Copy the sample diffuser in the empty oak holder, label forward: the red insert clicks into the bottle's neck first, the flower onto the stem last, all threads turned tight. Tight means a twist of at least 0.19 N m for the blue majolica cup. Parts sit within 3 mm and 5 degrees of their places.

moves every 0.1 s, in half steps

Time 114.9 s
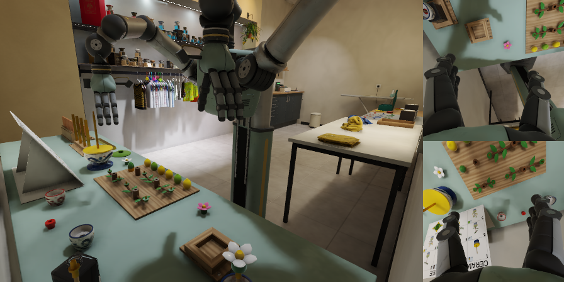C515 R406528447500600501546501411126t500425645i523574647m500574647r477574647e424441520 L500513388500600501454499589126t500576645i523426647m500426647r477426647e574430402

R501498503 L501498503
Rt500503500i500496500m500496500r500496500 L494500503
R501496503t500507500i500493500m500493500r500493500 L483504506
R501494503t500510500i500491500m500491500r500491500 L460512510
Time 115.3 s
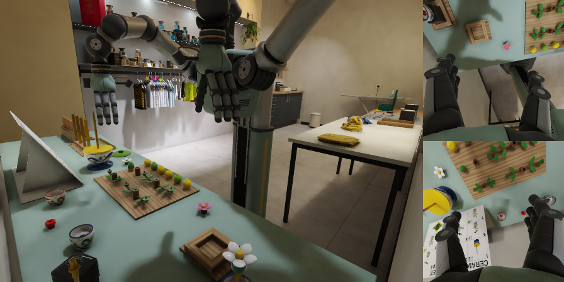C515 R406528447500600501546501411120t500430646i523568647m500568647r477568647e424441520 L497514388500600501454499589126t500576645i523426647m500426647r477426647e572430402

Rt500510500i500491500m500491500r500491500 L435518514
Rt500504501i500498500m500498500r500498500 L419524519
Rt500496499 L411528520
Rt500499499i500498499m500498499r500498499 L417526518e413506471
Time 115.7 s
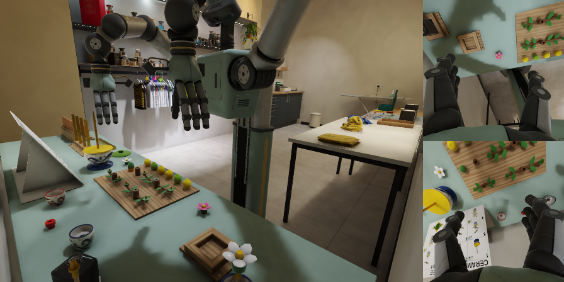C515 R406527447500600501546501411113t500433646i523564647m500564647r477564647e425441520 L479519392501600501454500589126t500576645i523426647m500426647r477426647e555426398

R503498504t500502499 L431520517e428512474
Rt500505500 L452514512e449508485
Rt500509501i500497501m500497501r500497501 L470506509e466508491
Rt500518502i500492502m500492502r500492502 L487502507e482508490
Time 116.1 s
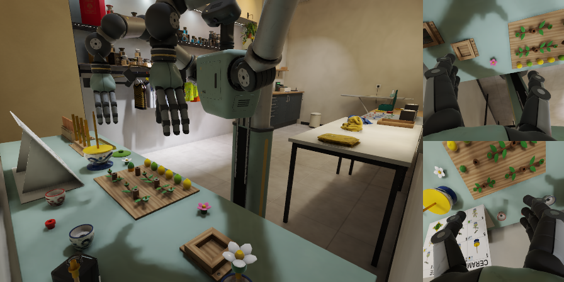C515 R406527447500600501546501411102t500440646i523559647m500559647r477559647e425441520 L469522394500600501454499589126t500576645i523426647m500426647r477426647e543428394

Rt500501499i500501500m500501500r500501500
Ri500502499m500502499r500502499 L501498503
Ri500504499m500504499r500504499
hold
Rt500498500
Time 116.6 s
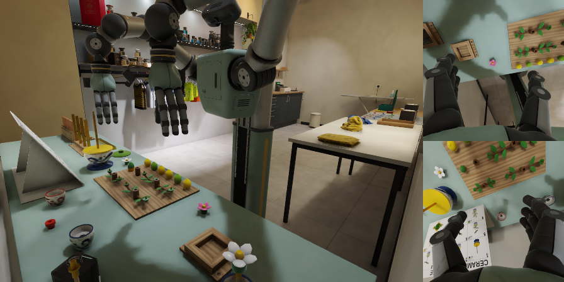C515 R406527447500600501546501411103t500439645i523560647m500560647r477560647e425440520 L469523394500600501454499589126t500576645i523426647m500426647r477426647e543429393

hold
R503498506 L503496504
hold
L503496504
hold
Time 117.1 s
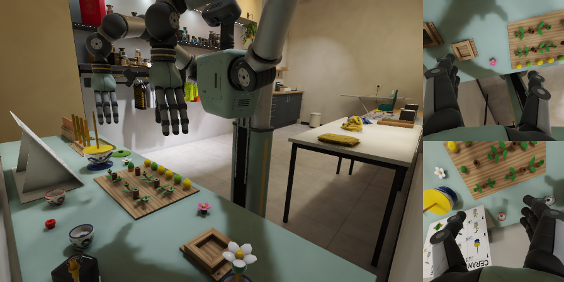C515 R406527448500600501546501411104t500438645i523560647m500560647r477560647e424440520 L469522394500600501454499589126t500576645i523426647m500426647r477426647e543429393

hold
hold
B500500505
B501500513
B502499522
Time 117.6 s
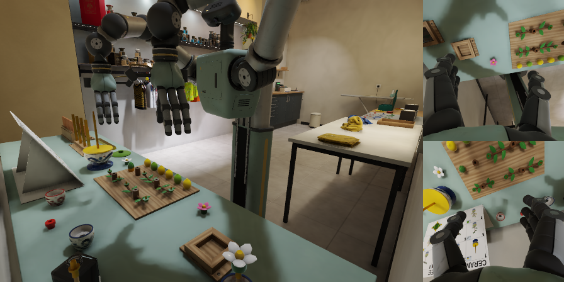C515 R407527446500600501547501412104t500438645i523560647m500560647r477560647e424440518 L471522393500600501452499588126t500576645i523426647m500426647r477426647e545429394

B503499530
R501498503 B504499538
B504499544
B504499552
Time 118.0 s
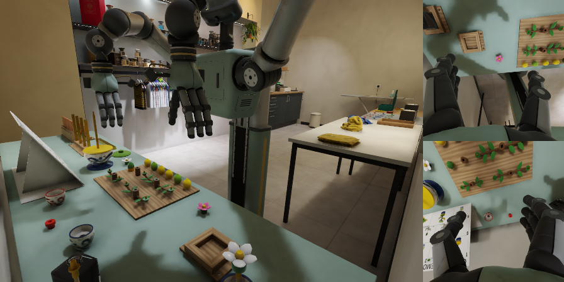C515 R414527432500600501557501418104t500438645i523560647m500560647r477560647e423440506 L484522387500600501443499582126t500576645i523426647m500426647r477426647e557429396

B505499558
B506498564
B506498569
B507498573
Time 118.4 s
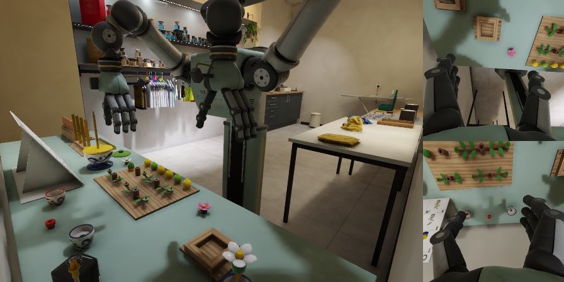C515 R428527414500600501570501428104t500438645i523560647m500560647r477560647e425440486 L504522381499600501430499572126t500576645i523426647m500426647r477426647e578429404

B507499577
B507499578
B507498580
L500498504 B507498581
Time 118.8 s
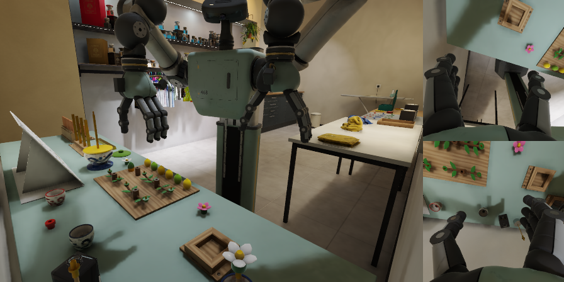C515 R456527390499600501586501449104t500438645i523560647m500560647r477560647e432440461 L538522379499600501414499550126t500576645i523426647m500426647r477426647e600429418

B507498581
B508498580
B507498576
B507499575
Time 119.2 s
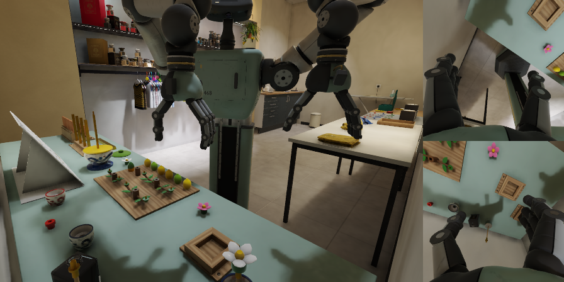C515 R485527376499600501596501472104t500438645i523560647m500560647r477560647e445440439 L568522384499600500404499528126t500576645i523426647m500426647r477426647e619429438

B506499571
B506498567
B505498561
B505499554
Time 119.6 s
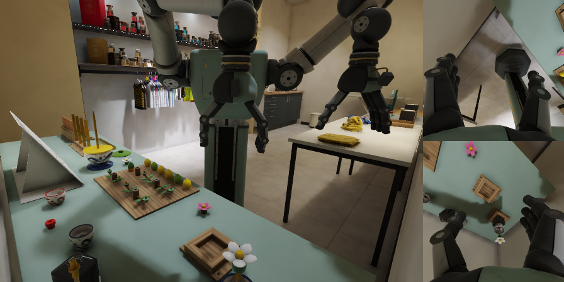C515 R512527370499600501600501492104t500438645i523560647m500560647r477560647e460440423 L592522395499600500400499508126t500576645i523426647m500426647r477426647e631429457

B504499547
B504499539
B503499532
B502499525
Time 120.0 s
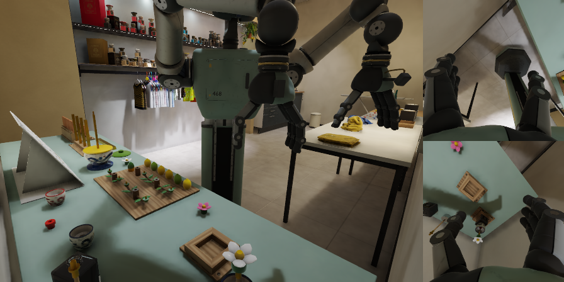C515 R529527369499600500600501505104t500438645i523560647m500560647r477560647e471440415 L605522403499600500400499495126t500576645i523426647m500426647r477426647e636429470

B501499516
B501500507
hold
hold
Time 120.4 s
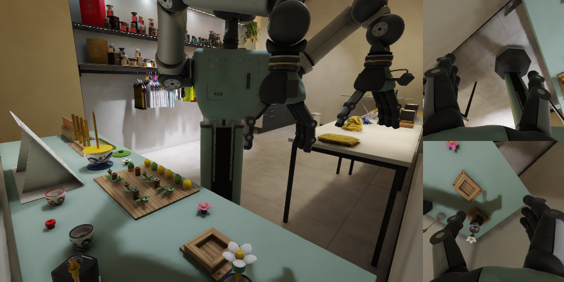C515 R533527369499600500600501508104t500438645i523560647m500560647r477560647e474440413 L607522406499600500400499492126t500576645i523426647m500426647r477426647e637429474

hold
hold
R482500499500502500500t500502500i500499500m500499500r500499500
R461502492500504500500t500506500i500496500m500496500r500496500
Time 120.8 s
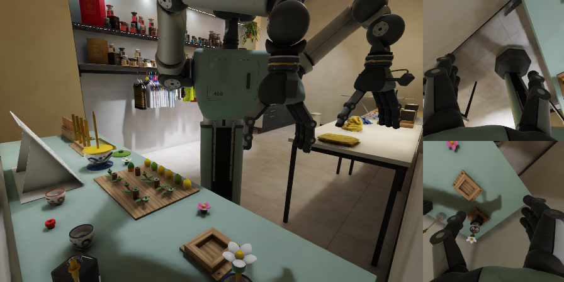C515 R532527368499600500600501507104t500438645i523560647m500560647r477560647e472440413 L608522406499600500400499492126t500576645i523426647m500426647r477426647e637429473

R428508481500508500500i500495500m500495500r500495500
R402512476500512500500i500495500m500495500r500495500
R384518470500514500500i500496500m500496500r500496500
R378524469498516499500t500502500e418510496
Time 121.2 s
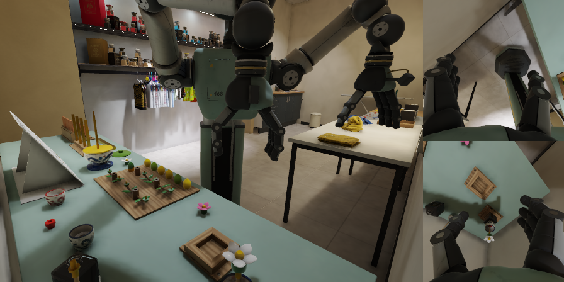C515 R512530363499600501600501499093t500443645i523554647m500554647r477554647e457442411 L607522406499600500400499492126t500576645i523426647m500426647r477426647e637429473

R379530470498516499500t500498500i500499500m500499500r500499500e422512501
R382532469498514499500t500505500i500496500m500496500r500496500e428520499
R379540470501514498500t500501500i500499500m500499500r500499500e429526500
R383544472501514498500t500502500e435532498
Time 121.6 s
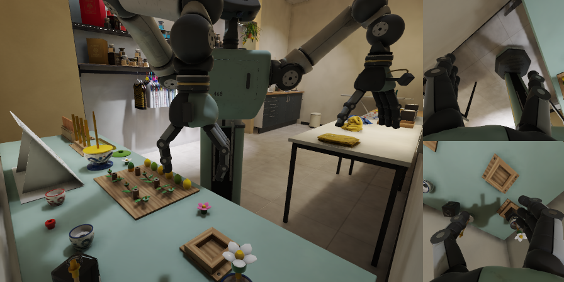C515 R490537356500600500599500489089t500445645i523552646m500552646r477552646e440445412 L607522406499600500400499492126t500576645i523426647m500426647r477426647e637429474

R384550470498514499500i500501500m500501500r500501500e432550495
R386554471498514499500i500501500m500501500r500501500
R387556472498514499500e445556497
R390558472498514499500e454556497
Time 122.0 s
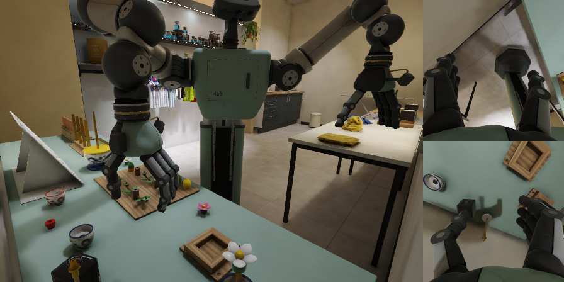C515 R462550349502600500597498477090t500445645i523552647m500552647r477552647e425456411 L607522406499600500400499492126t500576645i523426647m500426647r477426647e637429474

R392562472500514500500e463558496
R400560475499512502500e473558494
R413556480499510502500
R433546484498508499500
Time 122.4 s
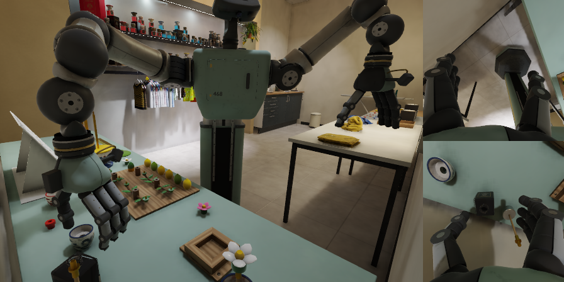C515 R440564343502600500595498468090t500445645i523552647m500552647r477552647e418468411 L607522406499600500400499492126t500576645i523426647m500426647r477426647e637429474

R455532491497506501500e495536493
R474522497499504502500e499530493
R491508500e503516495
R497500501
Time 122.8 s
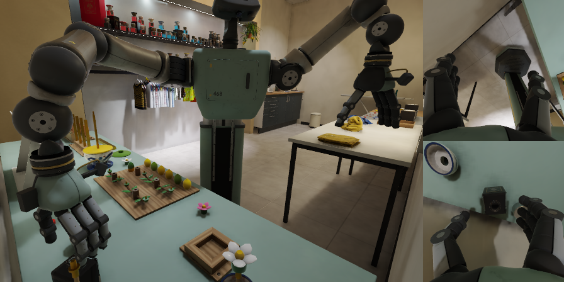C515 R433569341502600499594498465090t500445645i523552647m500552647r477552647e416473410 L607522406499600500400499492126t500576645i523426647m500426647r477426647e637429474

hold
R501498503
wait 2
R502498501
R504498502
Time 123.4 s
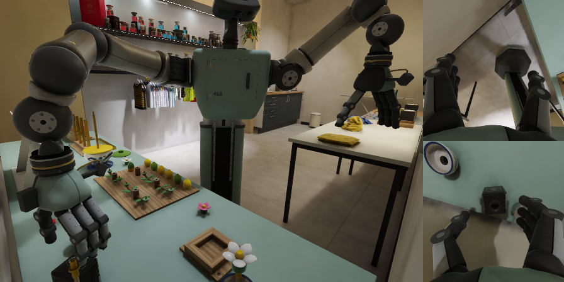C515 R433569341502600499594498465090t500445645i523552647m500552647r477552647e416473410 L607522406499600500400499492126t500576645i523426647m500426647r477426647e637429474

R504498502
hold
hold
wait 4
R503514499t500504500i500496500m500496500r500496500
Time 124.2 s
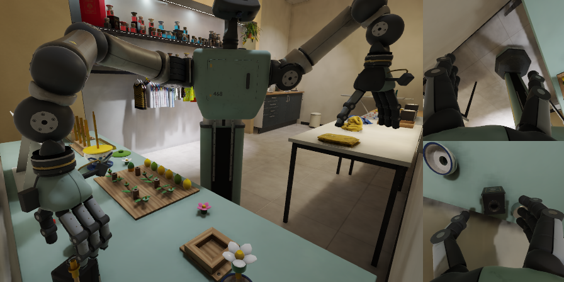C515 R434569340502600499594498465089t500445645i523552647m500552647r477552647e416473410 L607522406499600500400499492126t500576645i523426647m500426647r477426647e637429474

R505532496t500506500i500495500m500495500r500495500
R503550495500498500500i500495500m500495500r500495500
R502562496i500495500m500495500r500495500
R500552500i500495500m500495500r500495500
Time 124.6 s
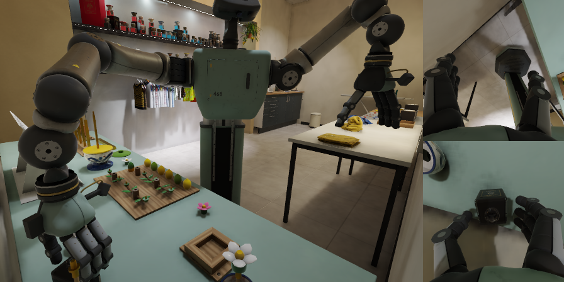C515 R434581339502600500594498466078t500450645i523546646m500546646r477546646e419480408 L607522406499600500400499492126t500576645i523426647m500426647r477426647e637429474

R500532504t500502500i500495500m500495500r500495500e505534496
R500512504t500503500i500495500m500495500r500495500
Rt500504500i500495500m500495500r500495500
Rt500504500i500495500m500495500r500495500
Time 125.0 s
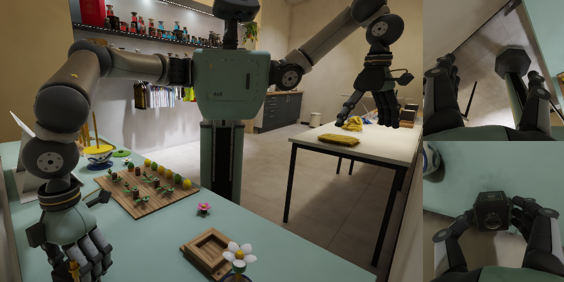C515 R434584339502600499594498466070t500453645i523541646m500541646r477541646e419484408 L607522406499600500400499492126t500576645i523426647m500426647r477426647e637429474

Rt500504500i500495500m500495500r500495500
Rt500505500i500495500m500495500r500495500
Rt500505500i500495500m500495500r500495500
Rt500505500i500495500m500495500r500495500
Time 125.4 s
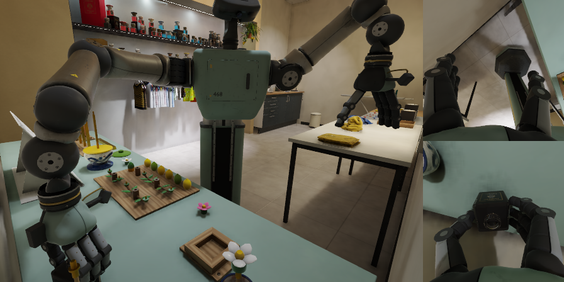C515 R434584339502600499594498466059t500458645i523535647m500535647r477535647e419483408 L607522406499600500400499492126t500576645i523426647m500426647r477426647e637429474

Rt500505500i500495500m500495500r500495500
Rt500505500i500495500m500495500r500495500
Rt500501500i500499500m500495500r500495500
Rt500505500i500498500m500498500r500498500
Rt500514498i500494499m500495499r500495499
R499500502t500522495i500490498m500491498r500491498
Rt500523494i500489497m500489497r500489497
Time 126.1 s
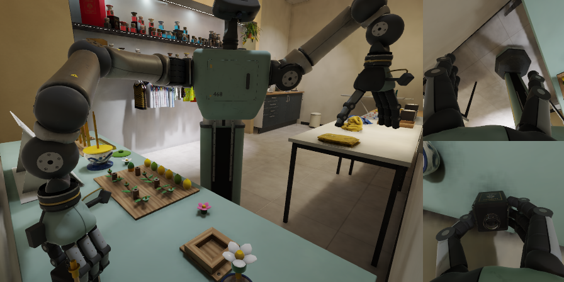C515 R434584339502600499594498466051t500462645i523531646m500531646r477531646e419484408 L607522406499600500400499492126t500576645i523426647m500426647r477426647e637429474

Rt500523494i500487497m500487497r500488497
hold
R501496503t500523495
R503484504
R509468505500502500500
R532450513500506500500
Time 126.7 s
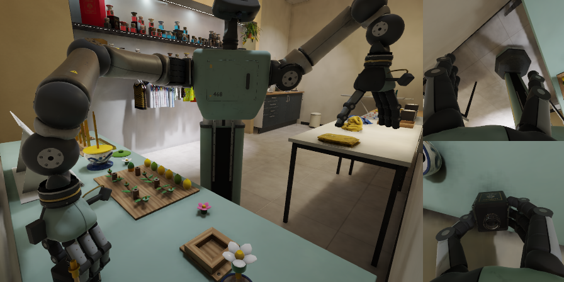C515 R435581339502600500594498465051t500462645i523531646m500531646r477531646e418482408 L607522405499600500400499492126t500576645i523426647m500426647r477426647e637429474

R555442524500510500500
R584450535500516500500
R604464543500520500500
R612474546501520498500e522488489
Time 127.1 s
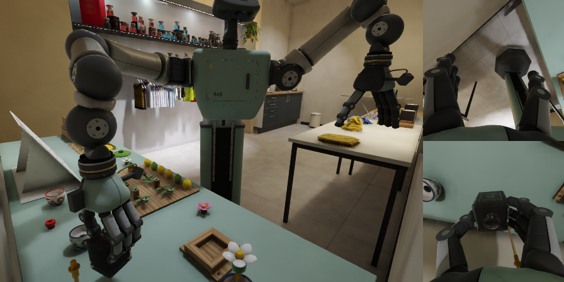C515 R452572346502600499589498455051t500462645i523531646m500531646r477531646e417477409 L607522406499600500400499492126t500576645i523426647m500426647r477426647e637429474

R610476545501520498500e533478486
R614480547501522498500e545478481
R611486547503522499500e547488480
R608492544501520498500e550496480
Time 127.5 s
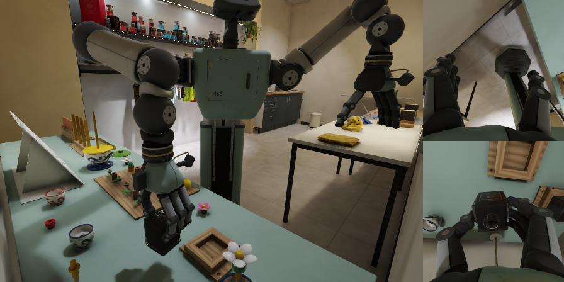C515 R476568356502600499581498441051t500462645i523531646m500531646r477531646e425473406 L607522406499600500400499492126t500576645i523426647m500426647r477426647e637429474

R607500543501520498500e560494478
R587506537501518498500e555492482
R569510531501514498500
R545512522500510500500
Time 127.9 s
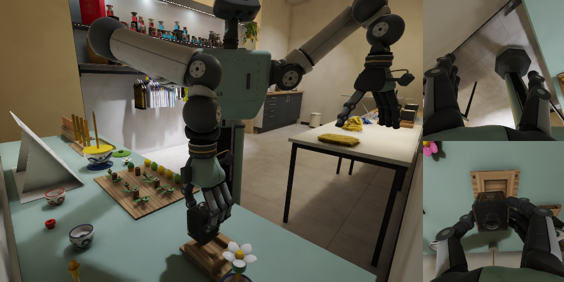C515 R496570364502600500573498431051t500462645i523531646m500531646r477531646e436473402 L607522406499600500400499492126t500576645i523426647m500426647r477426647e637429474

R523508513
R510504508
R501500503501500498500
hold
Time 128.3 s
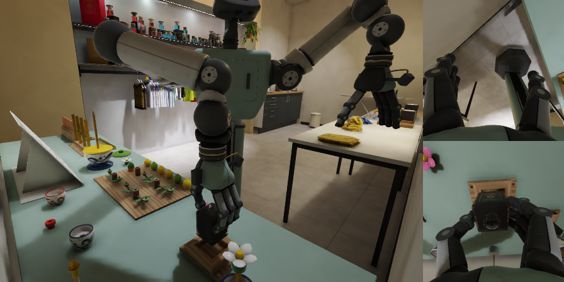C515 R500572366502600500571498430051t500462645i523531646m500531646r477531646e439474401 L607522406499600500400499492126t500576645i523426647m500426647r477426647e637429474

hold
R499496502
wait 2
R496496503
hold
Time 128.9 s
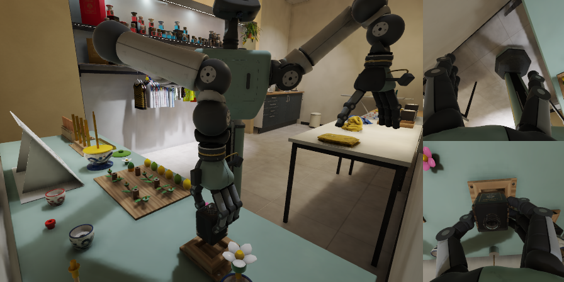C515 R499572365502600500571498430051t500462645i523531646m500531646r477531646e439474401 L607522406499600500400499492126t500576645i523426647m500426647r477426647e637429474

hold
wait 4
R501504498497500501500
R502512496
R501516498497502501500
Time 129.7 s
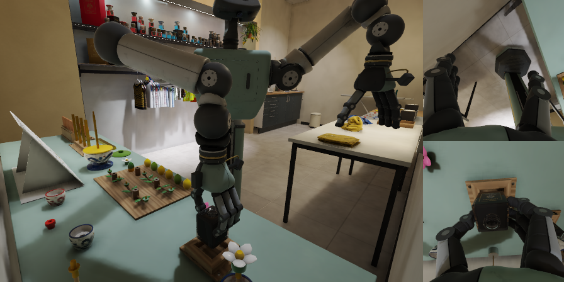C515 R500574365502600499571498430051t500462645i523531646m500531646r477531646e439475401 L607522406499600500400499492126t500576645i523426647m500426647r477426647e637429474

R500514500
R499514502
R497510501
R496508500
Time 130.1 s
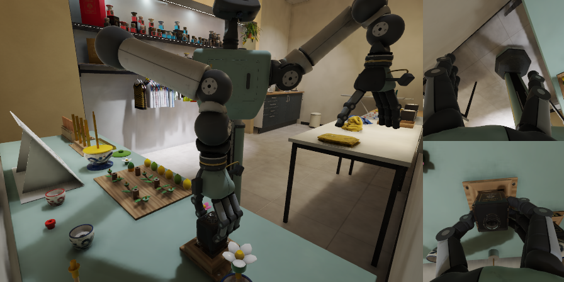C515 R500577364502600498570497429051t500462645i523531646m500531646r477531646e440477400 L607522406499600500400499492126t500576645i523426647m500426647r477426647e637429474

R497506501
R499504502
R499502502
hold
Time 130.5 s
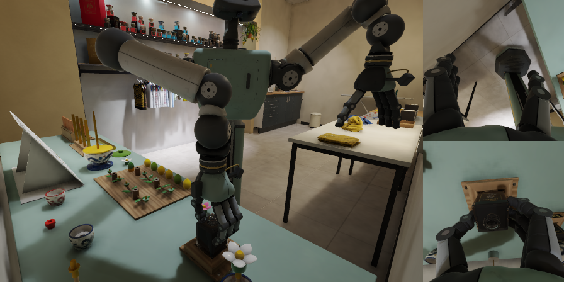C515 R500579364502600498571497429051t500462645i523531646m500531646r477531646e440478400 L607522406499600500400499492126t500576645i523426647m500426647r477426647e637429474

hold
hold
R498506504
R498514504
R499516502
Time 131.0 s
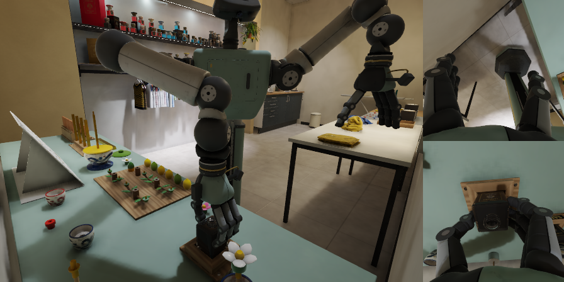C515 R500581364502600498571497429051t500462645i523531646m500531646r477531646e440479400 L607522406499600500400499492126t500576645i523426647m500426647r477426647e637429474

R499510502
hold
hold
R499500502t500518496i500493499r500493499
Rt500513500i500500502m500495501r500499501
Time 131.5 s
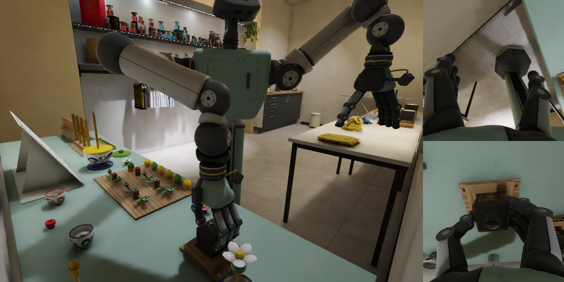C515 R500582364502600498571497429051t500462645i523532647m500531647r477531647e440480400 L607522406499600500400499492126t500576645i523426647m500426647r477426647e637429474

Rt500496505i500525504m500512504r500525504
Rt500474504i500556492m500531503r500556493
Rt500464500i500556487m500537499r500563482
Rt500469497i500543481m500526497
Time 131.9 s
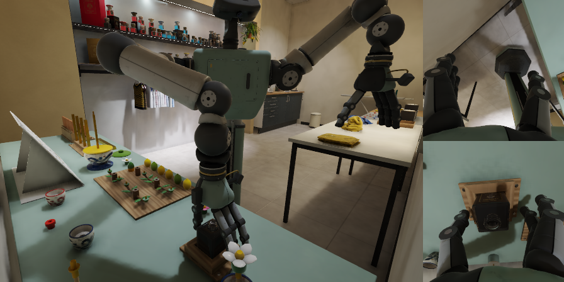C515 R500582364502600498571497429108t500437649i523586641m500563650r477588640e441481400 L607522406499600500400499492126t500576645i523426647m500426647r477426647e637429474

Rt500482495m500516496
Rt500492497i500512491r500508494
Rt500495498r500505496
R497496501t500499499m500499500
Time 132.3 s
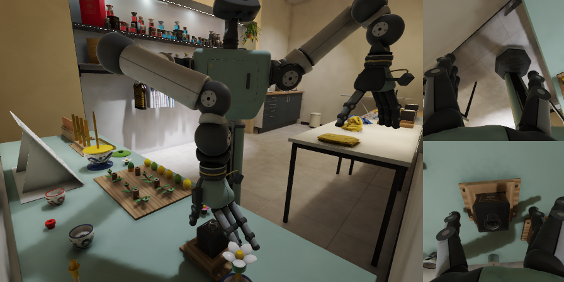C515 R500582364502600498571497429126t500425645i523603629m500574647r477602630e441481400 L607522406499600500400499492126t500576645i523426647m500426647r477426647e637429474

R497480501t500504499m500495500
R499458502t500508500m500492500e498472504
R498428504t500509499m500490499e496454507
R494404503500498500500t500510499m500490499e491444511
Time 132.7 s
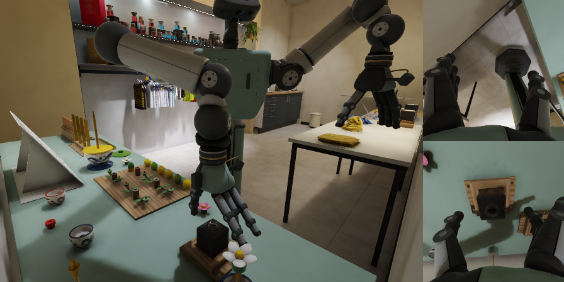C515 R500571364502600498571497429111t500434645i523603629m500563647r477602629e439475401 L607522406499600500400499492126t500576645i523426647m500426647r477426647e637429474

R478406506500494500500t500508499m500490499e482432520
R455430512500488500500t500507500m500490500e468438526
R421470518500480500500t500506500m500489500e435470531
R392504523501472498500t500507500m500489500e412496536
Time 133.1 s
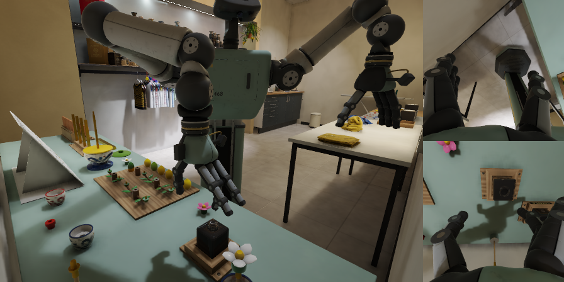C515 R487559367502600497579497438090t500443645i523603629m500550646r477602629e430463407 L608522406499600500400499492126t500576645i523426647m500426647r477426647e637429474

R371520527501468498500t500508500m500489500
R367522530498468499500t500508500m500489500
R369522531498466499500t500508500m500489500
R371520532500466500500t500509500m500495500
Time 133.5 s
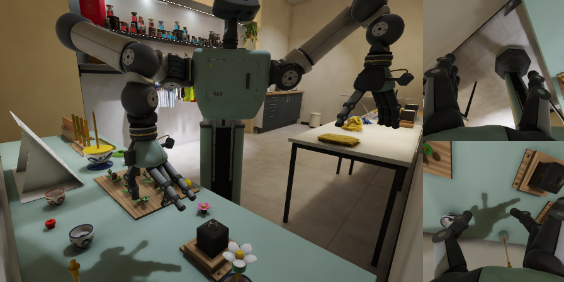C515 R459564373505600498592495460069t500451645i523603629m500537646r477602629e407466419 L607522406499600500400499492126t500576645i523426647m500426647r477426647e637429474

R372522530500466500500t500509500m500495500
R373522528500466500500t500509500
R373522528500468500500t500509500m500498500
R369522531500466500500t500501500m500496500
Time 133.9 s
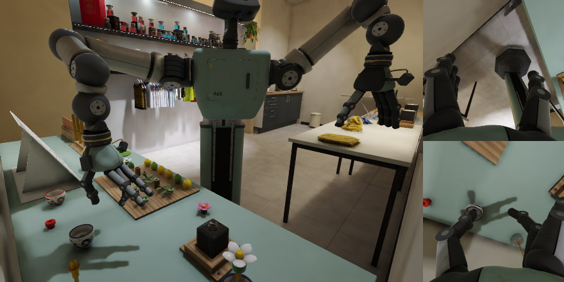C515 R431570379506600499599494484056t500461645i523603629m500534646r477602629e389472435 L607522406499600500400499492126t500576645i523426647m500426647r477426647e637429474

R371520532500466500500t500506499i500498502m500488498r500497503
R372520530500466500500t500502500i500499500m500501500r500501500
R375520527500466500500t500504500m500499500r500499500
R377522528499466502500t500502500i500502498m500506501r500501499
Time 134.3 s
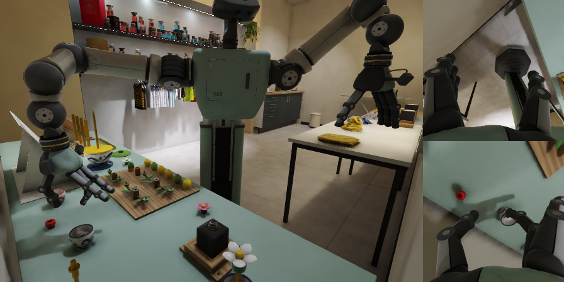C515 R402575385508600501599492510049t500463645i523599632m500531646r477600631e379479450 L607522406499600500400499492126t500576645i523426647m500426647r477426647e637429473

R394522526501472503500i500502498r500502498
R418522521501478503500
R446518516499484502500e493520512
R470514509499490502500
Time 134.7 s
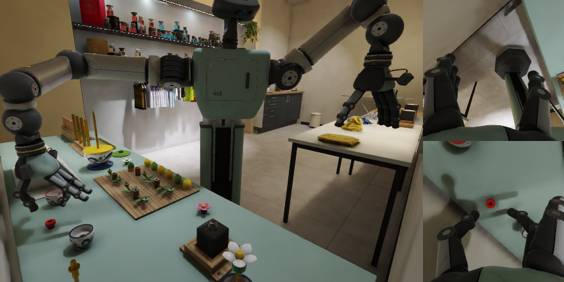C515 R386580389508600502597492525052t500464645i523598633m500534647r477601631e377484457 L607522406499600500400499492126t500576645i523426647m500426647r477426647e637429473

R488506505i500503498
R497500501
Ri500504496
hold
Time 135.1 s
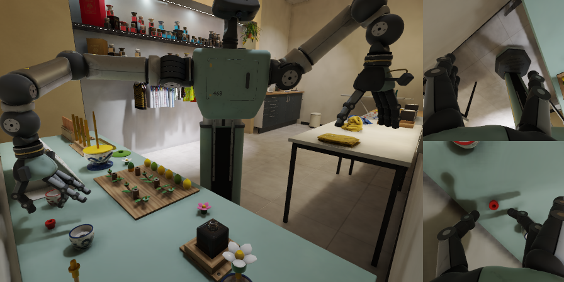C515 R385580389507600502596493526052t500464645i523601631m500534647r477601631e377485457 L607522406499600500400499492126t500576645i523426647m500426647r477426647e637429473

hold
hold
R504496502
hold
R504498502
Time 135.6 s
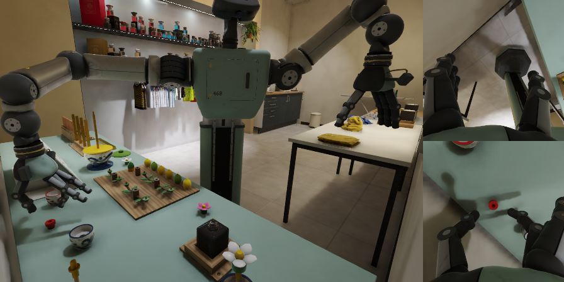C515 R385580389507600502596493526052t500464645i523602629m500534647r477601631e377485457 L607522406499600500400499492126t500576645i523426647m500426647r477426647e637429473

hold
hold
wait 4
R503510499t500503500m500496500r500502498
R506524497t500505500m500495500
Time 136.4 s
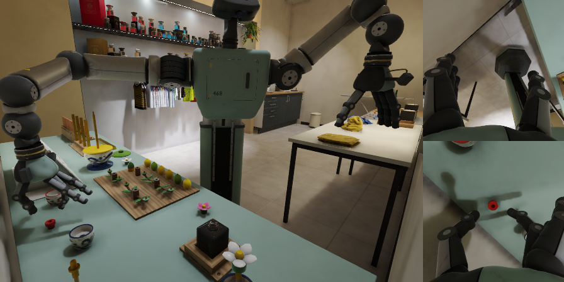C515 R386582389507600502596493526049t500465645i523602629m500532647r477601631e377485456 L607522406499600500400499492126t500576645i523426647m500426647r477426647e637429473

R507540495t500505500m500495500
R506548497t500505500m500495500
R503540499t500505500m500495500
R502524501t500505500m500495500
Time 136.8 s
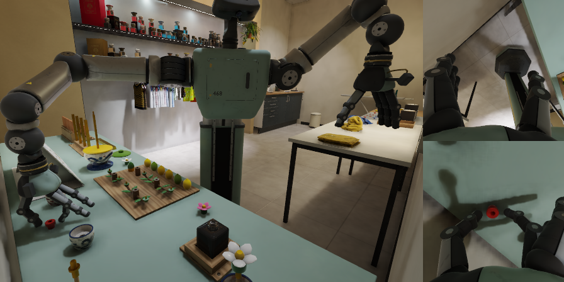C515 R387591388507600502596493526038t500471645i523602629m500526647r477600631e378486453 L607522406499600500400499492126t500576645i523426647m500426647r477426647e637429473

R502508501t500505500m500495500
Rt500505500m500495500
R501498503t500505500m500495500
Rt500505500m500495500
